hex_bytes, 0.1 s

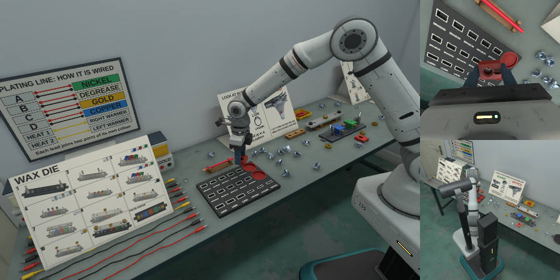R 74 562 757, 0 100 0, 42 0 91, 48. Base. Camera 670, -5 53 85, 100 9 0

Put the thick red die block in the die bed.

8008008008008008009F57217FE796
